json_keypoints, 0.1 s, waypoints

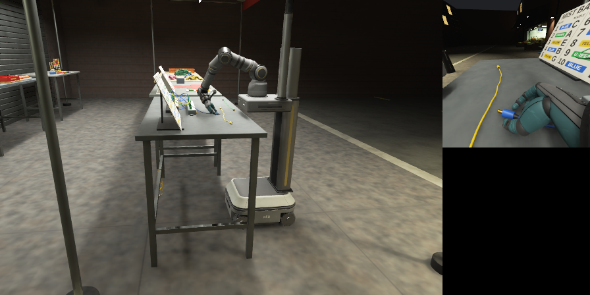R 356 51 831, -63 33 -70, 47 88 0, 12, tips 13 22 104, 13 57 105, 5 36 62. Base. Camera 620 1943 1203, -15 -94 -31, -99 15 2
{"arm": {"points": [431.4, 10.9, 915.5, 348.6, 36.4, 830.9, 363.7, 65.0, 830.9], "thumb": [13.4, 21.7, 104.3], "index": [13.1, 56.9, 105.3], "middle": [5.5, 36.3, 62.1]}, "base": [0.0, 0.0, 0.000]}

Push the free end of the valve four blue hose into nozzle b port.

{"arm": {"points": [430.3, 13.2, 911.4, 347.8, 40.3, 827.4, 360.0, 63.8, 827.3], "thumb": [12.6, 25.7, 104.1], "index": [13.2, 53.1, 105.1], "middle": [5.4, 36.3, 61.4]}, "base": [-0.1, -0.2, 0.000]}
